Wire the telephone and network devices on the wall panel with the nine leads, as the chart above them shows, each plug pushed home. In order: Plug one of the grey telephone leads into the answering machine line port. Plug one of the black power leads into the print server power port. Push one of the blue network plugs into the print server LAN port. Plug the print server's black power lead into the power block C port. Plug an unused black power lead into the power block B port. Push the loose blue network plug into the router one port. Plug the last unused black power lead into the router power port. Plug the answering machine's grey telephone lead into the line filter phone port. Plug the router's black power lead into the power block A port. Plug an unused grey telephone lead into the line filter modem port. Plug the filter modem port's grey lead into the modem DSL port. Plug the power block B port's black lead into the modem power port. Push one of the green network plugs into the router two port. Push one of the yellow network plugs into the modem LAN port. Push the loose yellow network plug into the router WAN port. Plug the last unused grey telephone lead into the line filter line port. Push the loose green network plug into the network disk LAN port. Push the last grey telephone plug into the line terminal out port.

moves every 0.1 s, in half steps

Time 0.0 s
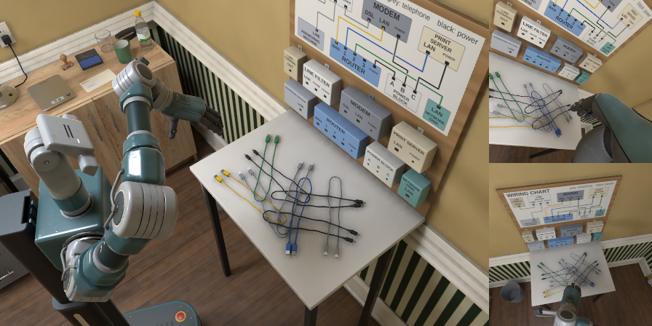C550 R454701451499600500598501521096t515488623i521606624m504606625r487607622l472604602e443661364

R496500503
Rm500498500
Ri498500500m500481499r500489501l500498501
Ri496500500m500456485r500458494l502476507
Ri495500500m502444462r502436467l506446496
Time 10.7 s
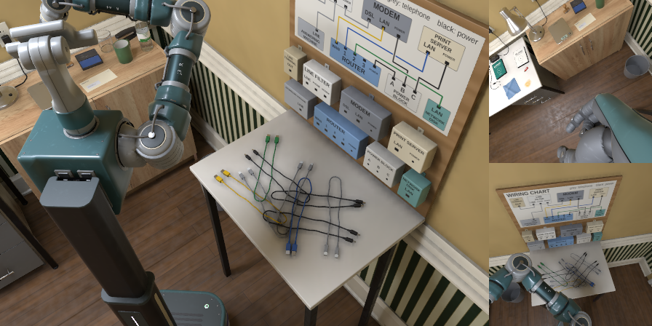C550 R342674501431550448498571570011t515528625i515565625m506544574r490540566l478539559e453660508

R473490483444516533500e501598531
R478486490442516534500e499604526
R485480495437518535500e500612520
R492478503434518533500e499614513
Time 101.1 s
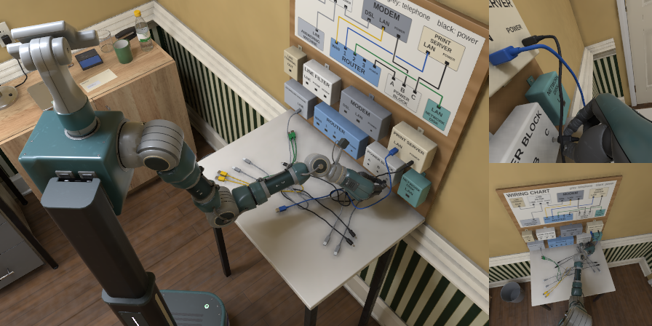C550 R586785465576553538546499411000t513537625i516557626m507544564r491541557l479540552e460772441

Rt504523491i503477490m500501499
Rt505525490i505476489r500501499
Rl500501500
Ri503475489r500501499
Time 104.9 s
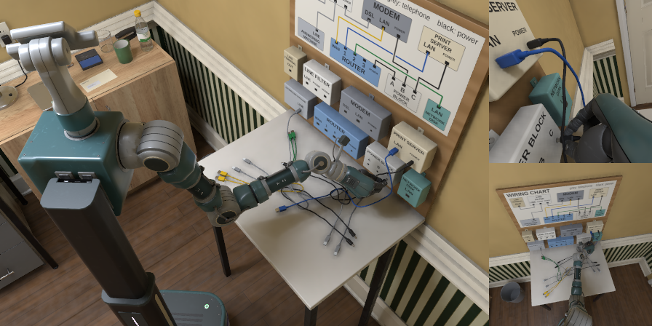C550 R587784466576553538545499411000t510539624i516557626m507545563r490543556l478542551e462771441

hold
hold
hold
hold
hold
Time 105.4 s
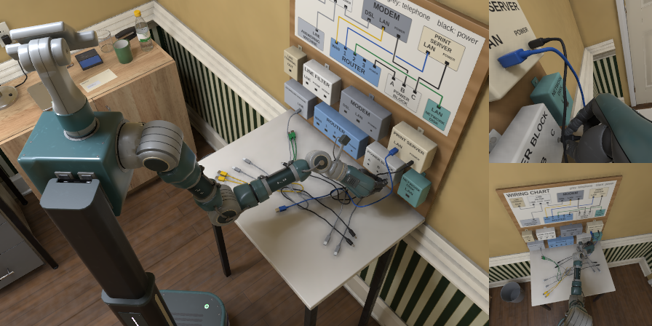C550 R587784467576553538545499411000t510540623i516558626m507545563r490543556l478542551e462771442

hold
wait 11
R501502516
R502502519
R502502519
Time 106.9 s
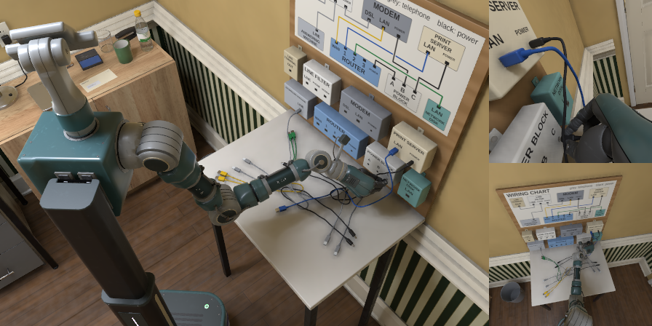C550 R587784467576553537545499411000t510540623i516558626m507545563r490543556l478542551e462771442

hold
hold
hold
hold
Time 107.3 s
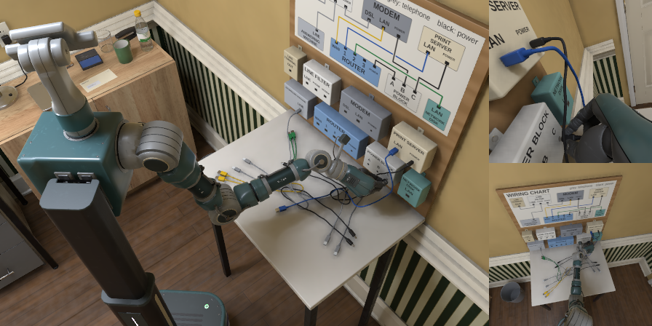C550 R587784467576553537545499410000t509541623i516559626m507545563r490543556l478542551e462771443

hold
hold
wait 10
R504504520
R505504522
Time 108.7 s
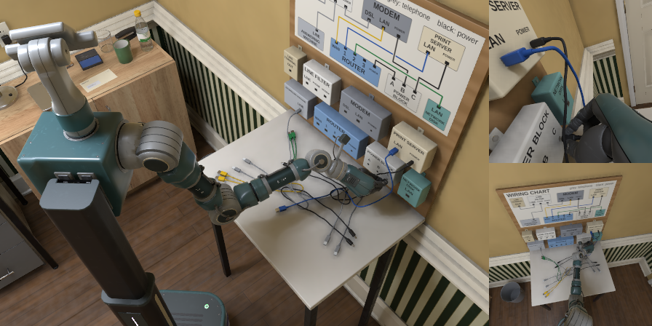C550 R587784467576553537544499410000t509541623i516559626m507545563r490543556l478542551e462771443

hold
hold
hold
hold
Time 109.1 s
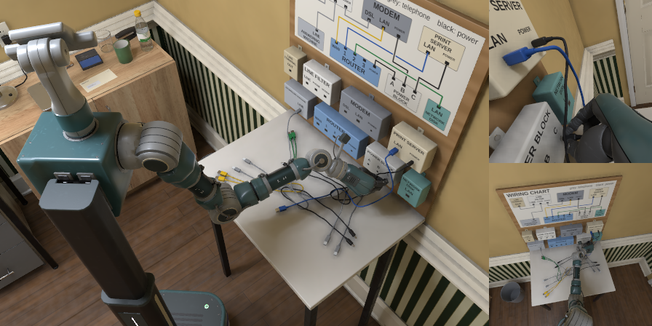C550 R587784468576553537544499410000t508542622i516560627m507545563r490543556l478542551e463770443

hold
hold
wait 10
R506504520
R508506521t511531484i508460478
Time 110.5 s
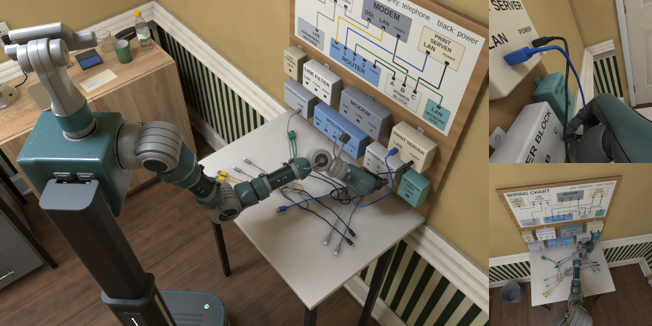C550 R588784468576553537544499410000t508542622i516560627m507545563r490543556l478542551e463770444

Rt511532483i508459477
hold
hold
hold
R497502507
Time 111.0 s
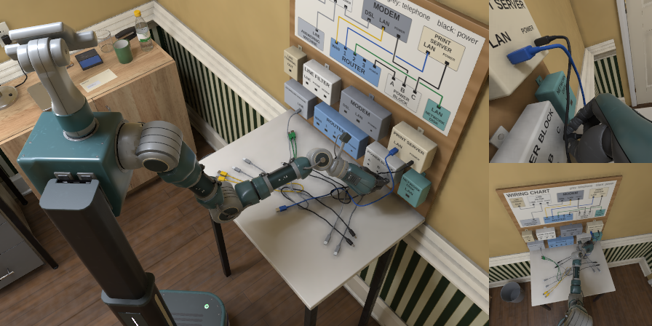C550 R588784469576553537545499410000t508543622i516561627m507545563r490543556l478542551e463770444

R492500498
R491500496
R490500498
hold
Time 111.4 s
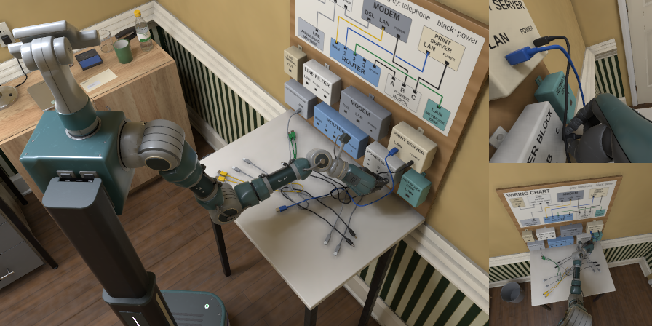C550 R588784468576553538545499411000t508543622i516560627m507545563r490543556l478542551e462771443

hold
Rt510528486i507462480m500500501r500500501
Rt508513494i503477490m500498503r500499504l501498503
Rt507494501i500496497m500500506r500498508l501498506
Rt506488502i499504499m500499506r500499506l501498507
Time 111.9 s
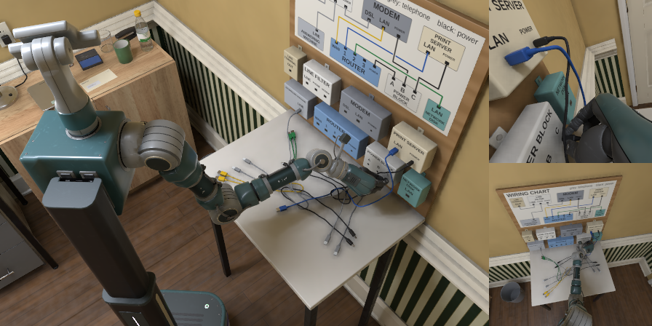C550 R588784468576553538545499411000t509540623i515560626m507544565r490542558l478541552e462771443

Rt506489501i500505499m500500505r500499503l500499505
Rt503491501i500504500m500500502r500500502l500499503
Ri500503499m500500502r500500502
Ri499500500m500500502r500500502
